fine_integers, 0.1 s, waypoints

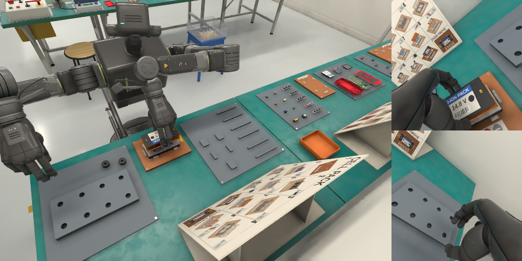R 524 -382 146, 0 0 -100, 100 0 0, 38, tips 15 20 125, 24 74 125, 6 73 125, -10 40 66, -21 39 59. L 505 -62 76, 0 -2 -100, -100 -2 0, 56, tips 15 -11 124, 24 -81 125, 6 -81 125, -10 -42 56, -22 -41 51. Base. Camera 960 -217 639, -55 37 -75, 50 86 5
52384,-38170,14641,22164,22247,55,3818,1479,2035,12452,2363,7360,12533,627,7344,12504,-986,3990,6643,-2148,3910,5936,50507,-6232,7643,22306,-21968,260,5553,1501,-1051,12419,2364,-8080,12511,638,-8128,12502,-1009,-4209,5604,-2187,-4142,5076,0,0,0

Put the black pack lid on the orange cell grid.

52372,-38144,14684,22140,22233,62,3790,1502,2047,12403,2362,7297,12510,602,7311,12514,-992,4004,6553,-2128,3910,5920,50481,-6213,7241,22345,-21911,167,4115,1596,-2255,12327,2362,-7437,12512,624,-7577,12411,-964,-4091,5704,-2070,-3964,5215,13,-7,-2
